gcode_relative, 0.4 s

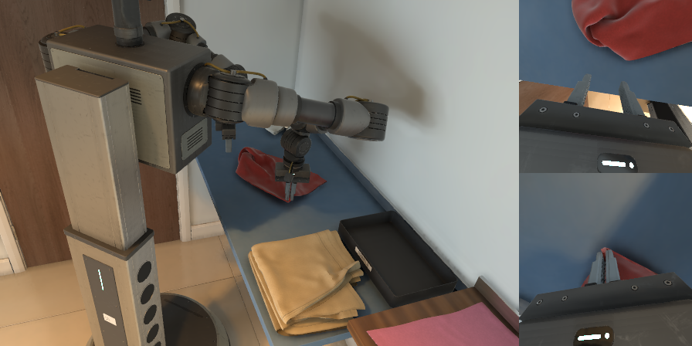R 363 -337 50, 0 0 -100, -43 90 0, 4. L 456 -46 123, 24 12 -96, -82 -51 -27, 51. Base. Camera -753 -715 924, 76 34 -56, 44 -90 5

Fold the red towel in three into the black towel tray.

T1 G91 G1 X0.3 Y0.9 Z0.0 A0.0 B0.0 C0.0 S0.0
T2 G91 G1 X-0.2 Y0.7 Z0.2
M100 (base) -35.0 1.1 -3.7
